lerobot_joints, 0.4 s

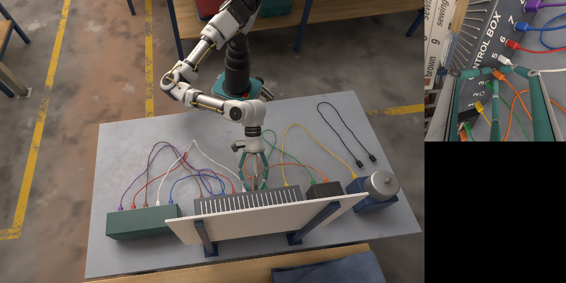R joints -33 61 62 108 -145 77 50, 437 -778 62, 38 -67 -63, -31 55 -77, 28, tips 0 -17 199, 18 10 200, -20 13 201. Torso joints 220. Base. Camera 506 -1121 1039, -27 40 -87, 88 47 -6
{"j1.pos": -33.3, "j2.pos": 61.3, "j3.pos": 61.5, "j4.pos": 108.5, "j5.pos": -145.3, "j6.pos": 76.7, "j7.pos": 50.5, "grip.pos": 16, "thumb_x.pos": 0.0, "thumb_y.pos": -17.5, "thumb_z.pos": 199.0, "index_x.pos": 17.8, "index_y.pos": 9.9, "index_z.pos": 199.6, "middle_x.pos": -20.0, "middle_y.pos": 13.1, "middle_z.pos": 200.8, "t1.pos": 219.9, "forward.pos": 0.0, "left.pos": 0.0, "turn_left.pos": 0.0}

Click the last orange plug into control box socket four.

{"j1.pos": -34.9, "j2.pos": 57.6, "j3.pos": 66.2, "j4.pos": 111.8, "j5.pos": -142.6, "j6.pos": 74.6, "j7.pos": 43.8, "grip.pos": 22, "thumb_x.pos": 0.0, "thumb_y.pos": -33.5, "thumb_z.pos": 202.0, "index_x.pos": 17.5, "index_y.pos": 9.3, "index_z.pos": 199.1, "middle_x.pos": -18.9, "middle_y.pos": 10.4, "middle_z.pos": 200.0, "t1.pos": 220.0, "forward.pos": 0.1, "left.pos": 0.0, "turn_left.pos": 0.0}
